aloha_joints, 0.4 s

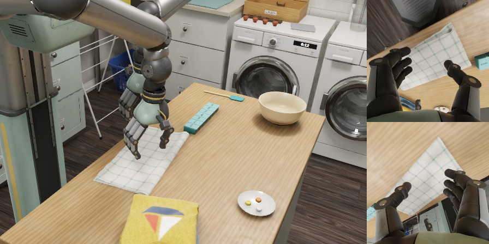R joints 106 23 -122 110 -64 8 -62, 457 -116 99, -6 -4 -100, -55 -83 6, 68, tips 0 -44 145, 23 41 147, 0 41 146, -23 41 146. L joints 97 16 -109 126 -69 -5 77, 343 29 97, -2 -5 -100, 51 86 -5, 67, tips 0 43 145, 23 -42 147, 0 -41 147, -23 -41 147. Torso joints 843. Base. Camera 915 -909 708, -36 79 -50, 89 44 6
[1.686, 0.283, -1.907, 2.199, -1.205, -0.083, 1.343, 0.53, 0.000, 0.043, 0.145, 0.023, -0.042, 0.147, 0.000, -0.041, 0.147, -0.023, -0.041, 0.147, 1.845, 0.393, -2.123, 1.922, -1.115, 0.139, -1.075, 0.54, 0.000, -0.044, 0.145, 0.023, 0.041, 0.147, 0.000, 0.041, 0.146, -0.023, 0.041, 0.146, 0.843, 0.000, 0.000, 0.000]

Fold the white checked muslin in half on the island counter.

[1.683, 0.195, -1.882, 2.180, -1.241, -0.092, 1.628, 0.49, 0.000, 0.041, 0.145, 0.023, -0.041, 0.147, 0.000, -0.039, 0.147, -0.023, -0.039, 0.147, 1.858, 0.336, -2.130, 1.894, -1.079, 0.147, -1.266, 0.51, 0.000, -0.042, 0.145, 0.023, 0.040, 0.147, 0.000, 0.040, 0.146, -0.023, 0.039, 0.146, 0.841, 0.000, 0.000, 0.000]
